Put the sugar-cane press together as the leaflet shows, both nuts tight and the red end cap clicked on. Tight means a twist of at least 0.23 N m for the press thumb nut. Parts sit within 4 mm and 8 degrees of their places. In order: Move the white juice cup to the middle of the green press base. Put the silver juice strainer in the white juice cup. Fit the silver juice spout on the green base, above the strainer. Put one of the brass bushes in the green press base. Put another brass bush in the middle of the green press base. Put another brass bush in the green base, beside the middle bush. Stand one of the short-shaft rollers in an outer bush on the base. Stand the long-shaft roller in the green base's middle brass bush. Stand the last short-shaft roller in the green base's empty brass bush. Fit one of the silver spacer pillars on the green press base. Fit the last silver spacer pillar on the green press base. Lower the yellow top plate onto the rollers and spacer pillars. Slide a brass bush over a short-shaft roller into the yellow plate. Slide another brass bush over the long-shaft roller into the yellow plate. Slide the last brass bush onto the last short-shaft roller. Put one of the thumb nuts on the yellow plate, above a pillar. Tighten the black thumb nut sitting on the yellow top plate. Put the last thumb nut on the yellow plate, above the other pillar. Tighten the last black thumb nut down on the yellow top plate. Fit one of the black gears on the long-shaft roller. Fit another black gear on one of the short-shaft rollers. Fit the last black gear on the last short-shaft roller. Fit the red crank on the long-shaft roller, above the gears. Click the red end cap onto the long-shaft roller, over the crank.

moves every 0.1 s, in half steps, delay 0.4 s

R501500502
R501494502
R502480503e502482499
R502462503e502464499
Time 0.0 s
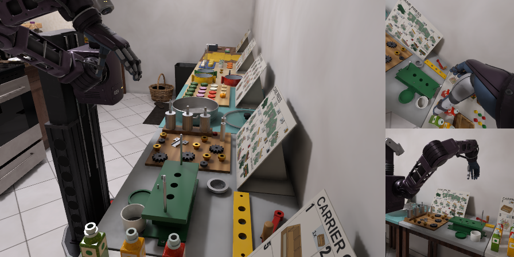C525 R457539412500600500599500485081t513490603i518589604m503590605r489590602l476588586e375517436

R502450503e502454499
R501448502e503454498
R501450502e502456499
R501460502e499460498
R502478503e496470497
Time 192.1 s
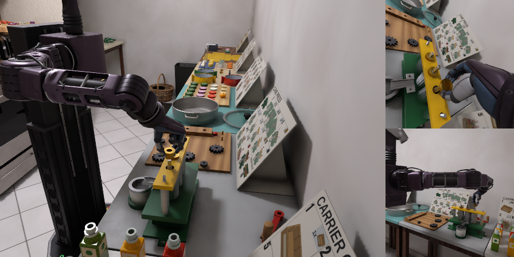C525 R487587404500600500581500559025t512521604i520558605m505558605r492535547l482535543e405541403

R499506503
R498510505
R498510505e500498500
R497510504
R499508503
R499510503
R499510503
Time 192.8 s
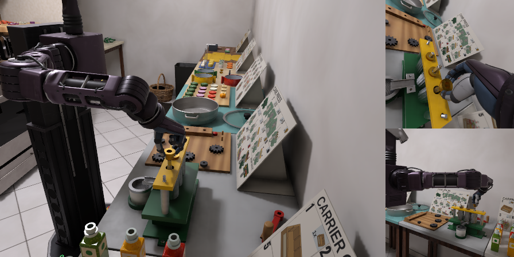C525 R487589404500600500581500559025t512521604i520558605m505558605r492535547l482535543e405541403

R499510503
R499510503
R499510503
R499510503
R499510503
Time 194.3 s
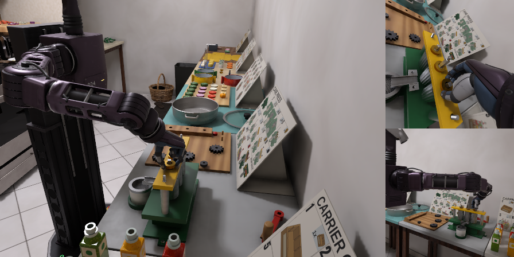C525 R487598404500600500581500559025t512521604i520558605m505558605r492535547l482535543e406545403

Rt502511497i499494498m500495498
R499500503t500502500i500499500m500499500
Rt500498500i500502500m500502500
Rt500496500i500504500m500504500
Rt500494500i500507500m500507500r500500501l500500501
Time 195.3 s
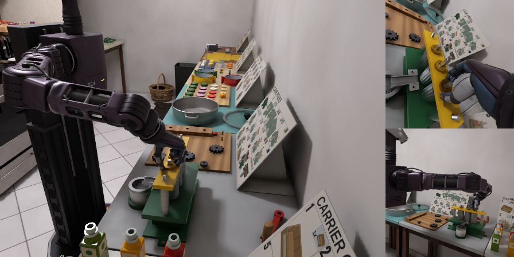C525 R487598404500600500581500559035t512516604i520564605m505563605r491536547l481535544e406545403

Rt500500501i500501500r500500504l500500502
R499490503t500509500i500496500m500497500r500500503l500500501
R499484503t501517498i500492500m500493499r500500499l500500498
Rt501521496i499490499m500491498
R499494503t500495500i500501500m500501500r500500501l500500501
Ri500504500r500500502l500500501
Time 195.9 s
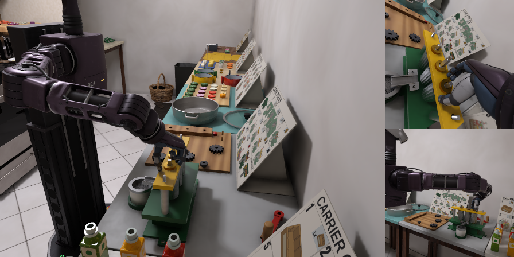C525 R487598404500600500581500559046t513510604i520569605m505568605r492534553l482533549e406545403

Rm500505502
Rm500502501r500500501l500500501
Rt500495501i500504501m500497499
Rt500490501i498511501m499483489
Rt500484501i496515501m499476476
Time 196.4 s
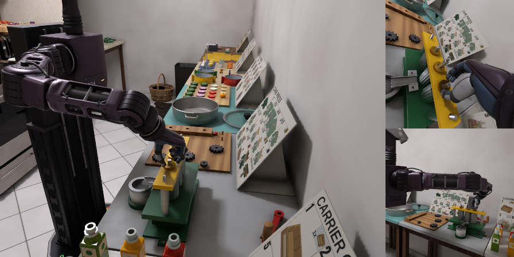C525 R487596404500600500581500559036t513516604i519565605m505565605r492534555l482533549e406544403

Rt500483499i495518498m500477465
Rt500485498i495512498m501487472
Ri497507498
Rm500498494
Rm500500496
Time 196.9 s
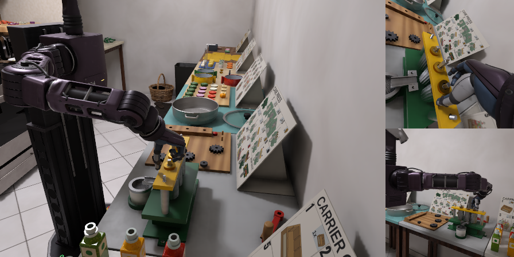C525 R487596404500600500581500559051t513498605i516582606m504541581r492534555l482533550e406544403

R497494504t500509501i500495501m500500496
R498476505t500516501i500489501
R498454513500498500500t500515501i500488501m500500499
R496432537500494500500t500512500i500487500e491464500
R491420565500490500500t500506500i500489500
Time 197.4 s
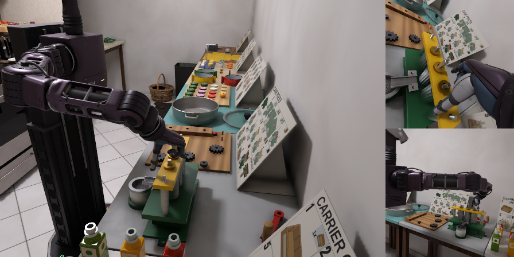C525 R487596404500600500581500559060t513490603i513589604m505536564r492534555l482533550e406544403

R485438596500488500500t500505500i500495500
R482468618500488500500t500502500
R481498625500486500500t500507500i500495500m500500499r500500499l501500499e494482501
R481518625500484500500t500501500i500498500m500501500r499500500l501500500
R482532627501482502500t500506500i500492500m500500499
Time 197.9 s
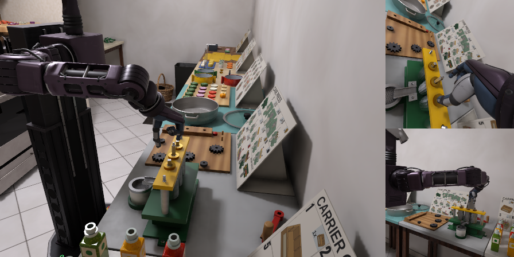C525 R485581417500600500577500564031t513509605i513569605m505536562r492534555l482533550e403536402

R481540625501482502500t500498500i500501500m500500501r500500501
R484546622502482499500
R483552620502482499500e549504518
R483554616500482500500e558500525
R483558616500482500500e566504532
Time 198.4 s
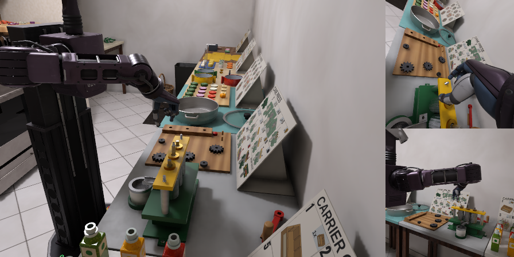C525 R480585448500600499567501574024t513514605i513564605m505537562r491534555l482533550e406534404

R483562613502482499500e572514538
R484564610502482499500
R482568611500484500500
R485572607500484500500
R485576603500486500500
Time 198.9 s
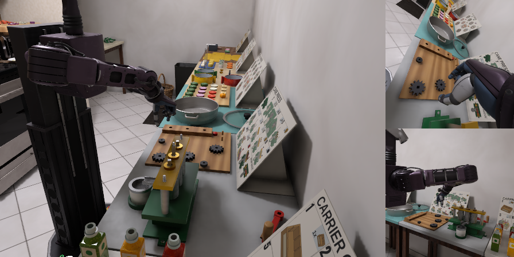C525 R476598475500600499556501583028t513511605i513567605m505536563r492534556l482533550e419535409

R485578596502488499500
R488576580502492499500
R491570562500494500500
R495554540499496498500
R497536520
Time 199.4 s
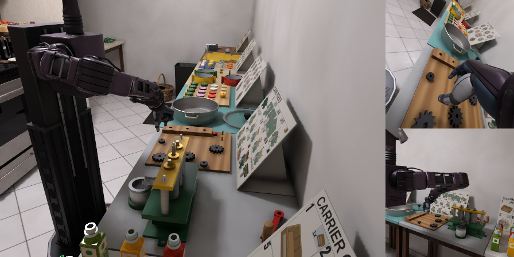C525 R472617503500600499544501590028t513511605i513567605m505536563r492534556l482533550e438545424

R499518507
R499506503
hold
hold
hold
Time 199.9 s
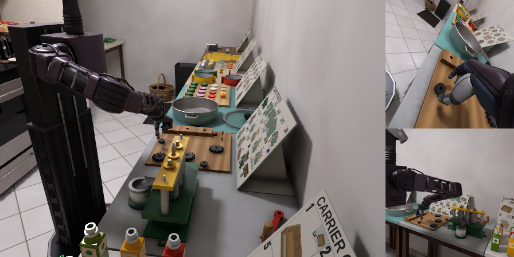C525 R470631514500600500540500592028t513511605i513567605m505536563r492534556l482533550e445560434

hold
hold
R500502500
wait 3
R499510503
R497520502
R497524502
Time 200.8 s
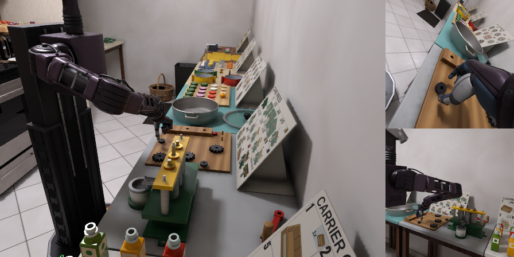C525 R470632514500600500540500592028t513511605i513567605m505536563r492534556l482533550e445562434

R498522501500498500500
R499516503
R501512502t500506500i500494500
Rt500512500i500488500
R499504503t500512500i500488500
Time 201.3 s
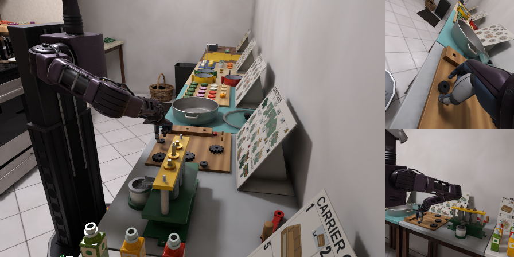C525 R470636514500600500539500592028t513511605i513567605m505536563r492534556l482533550e444565434

Rt500502500i500498500
Rt500505498i500495498m500500499r500500499l500500499
Rt501511497i501489497m500500497r500500497l500500498
Rt501515496i501486496
Rt501513497i502487497m500500497l501500498
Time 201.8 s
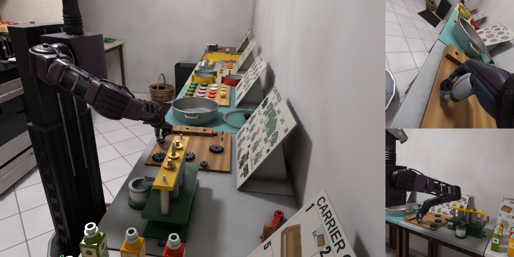C525 R470638514500600500539500592016t513519605i513559606m505536563r492534556l482533550e444566435

Rt501514497i502487497m500500497r500500498l501500498
Rr500500498
Ri502486496m500500497r500500498l500500498
R500496500r500500498l500500498
R500478500500502500500
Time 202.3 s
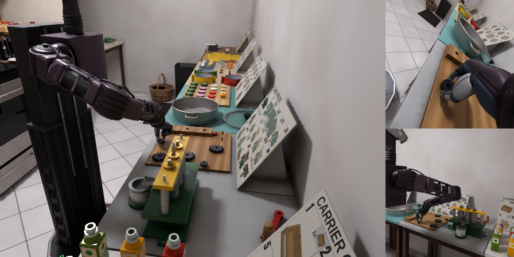C525 R470638514500600500539500592014t513521604i513557605m505537559r492534553l483533547e444566435

R502456495m500500498r500500498l500500498e503462489
R508430477500504500500
R515410457500506500500
R522406437500508500500m500501498r500501499l500501499
R525412422500510500500
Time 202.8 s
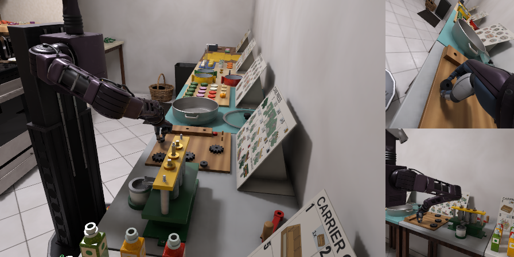C525 R470635514500600500540500592013t513521604i514557605m505537556r492534550l482533545e444565434

R529420413499512503500
R531426409499512503500
R535432407500512500500r499501499l500501500
R533436403500514500500
R534440401498514501500
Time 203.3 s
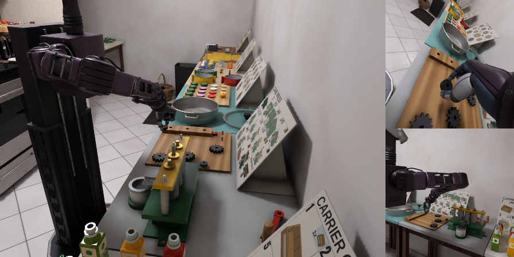C525 R475613499500600500546500589014t513521604i514557605m505538553r492534548l482534543e439545425

R534444398498512501500
R536448397500510500500e465496478
R536454397500510500500
R531464409498508501500
R526478423498506501500
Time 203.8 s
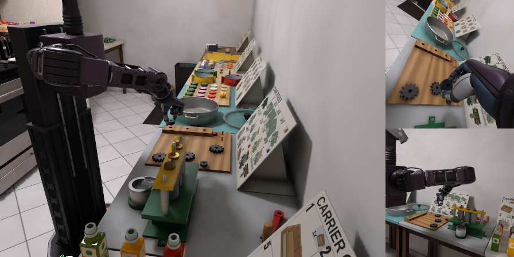C525 R484596473500600500556500583014t513521604i514557605m505538553r491535547l482535543e425536413

R518492446
R510504469
R505504488499502498500
hold
hold
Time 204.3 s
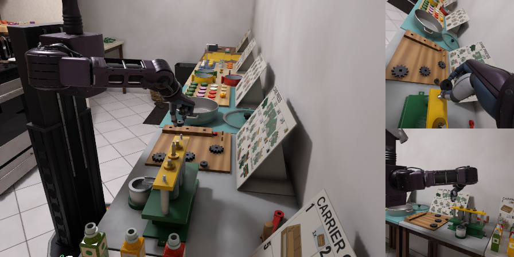C525 R493587449500600501562500579014t513521604i514557605m505538553r491535547l482535543e418537409

R499500503498500501500
hold
hold
hold
hold
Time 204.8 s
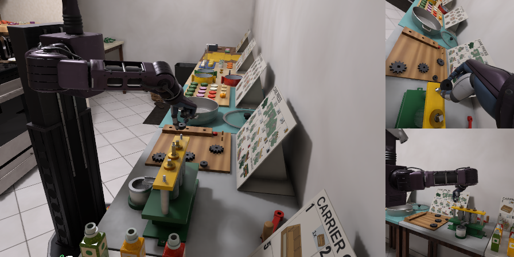C525 R494588446500600500562500578014t513521604i514557605m505538553r491535547l482535543e418538408

hold
R498498505
hold
hold
R499498503
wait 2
R499504503
R498508501
R498510501
R498510501
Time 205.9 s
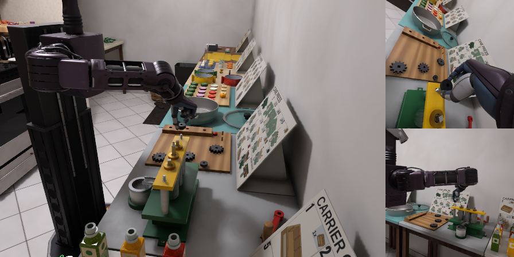C525 R494588446500600500562500578014t513521604i514557605m505538553r491535547l482535543e418538409

R499512503
R499512503
R499510503
R499508503
R499506503
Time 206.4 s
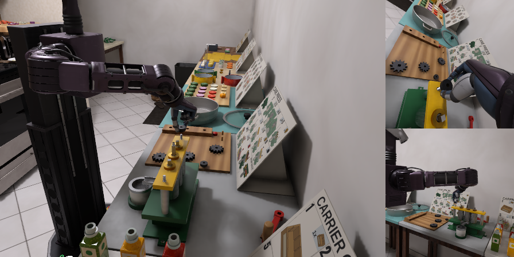C525 R494590446500600500562500578014t513521604i514557605m505538553r491535547l482535543e418539408

R497504504
R497504504
R499504503
R499504503
R499504503
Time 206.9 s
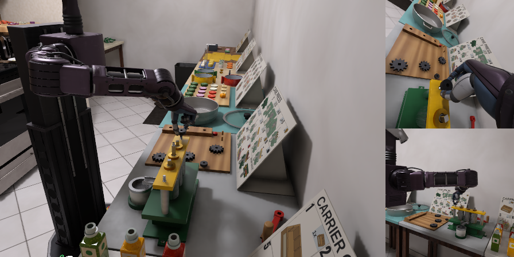C525 R494593446500600500562500578014t513521604i514557605m505538553r491535547l482535543e418540408

R499508503
R499510503
R499510503e500500500
Re497498499
hold
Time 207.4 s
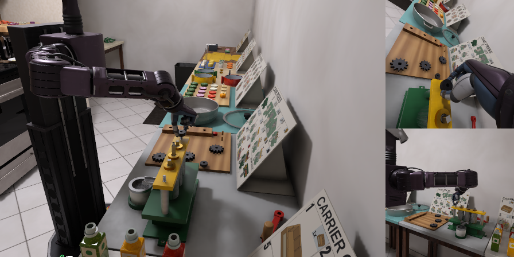C525 R494594446500600500562500578014t513521604i514557605m505538553r491535547l482535543e419541408

hold
hold
hold
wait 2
R500502500
hold
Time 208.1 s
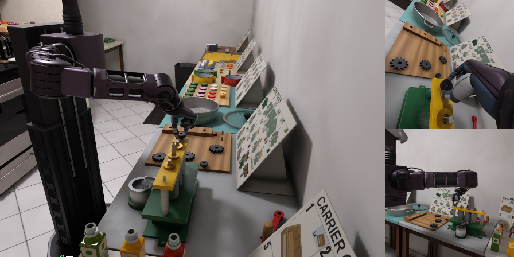C525 R494596446500600500562500578014t513521604i514557605m505538553r491535547l482535543e419541408

hold
R499500503
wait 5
R500500500500524500500
R498500501500548500500
R498500501499564498500
R498500501499572498500
R498500501500576500500
R498502501501578502500
